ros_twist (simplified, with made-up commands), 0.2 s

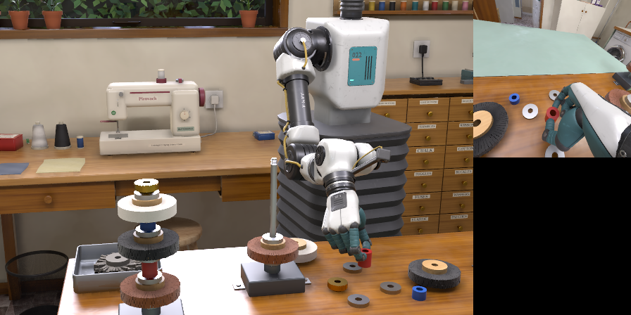R 630 -295 53, 27 31 -91, 76 -65 0, 10, tips 18 29 106, 17 65 108, 6 43 65, -10 41 57, -21 40 52. Base. Camera 1610 -899 551, -92 31 -25, 32 95 0

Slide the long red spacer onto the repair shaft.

twist: {linear: {x: -0.003, y: -0.005, z: 0.214}, angular: {x: 0.01, y: 0.00, z: 0.08}}
gripper: {position: 0.000}
thumb: {thumb_x: 0.000, thumb_y: 0.000, thumb_z: 0.000}
index: {index_x: 0.000, index_y: 0.000, index_z: 0.000}
middle: {middle_x: 0.000, middle_y: 0.005, middle_z: -0.008}
ring: {ring_x: 0.000, ring_y: 0.000, ring_z: 0.000}
little: {little_x: 0.000, little_y: 0.000, little_z: 0.000}
cmd_vel: {linear: {x: 0.000, y: 0.000}, angular: {z: 0.00}}
